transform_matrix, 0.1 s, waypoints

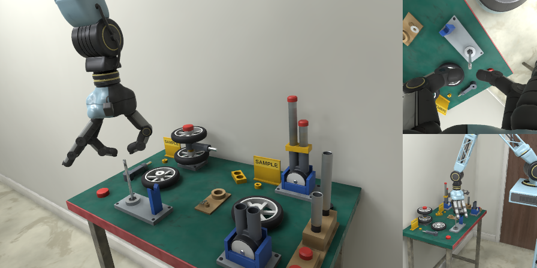R 564 187 157, 0 0 -100, -72 70 0, 24, tips 0 -25 158, 30 124 157, 0 22 160, -30 122 159. Camera 163 -387 420, 74 58 -33, 59 -80 -11
matrix: -0.696 -0.718 0.003 0.564 -0.718 0.696 0.003 0.187 -0.005 0.000 -1.000 0.157; gripper: 0.024; thumb: 0.000 -0.025 0.158; index: 0.030 0.124 0.157; middle: 0.000 0.022 0.160; ring: -0.030 0.122 0.159

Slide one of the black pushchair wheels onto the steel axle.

matrix: -0.690 -0.723 -0.009 0.572 -0.723 0.691 -0.010 0.188 0.013 0.000 -1.000 0.156; gripper: 0.036; thumb: 0.000 -0.033 0.158; middle: 0.000 0.030 0.160; ring: -0.030 0.126 0.155
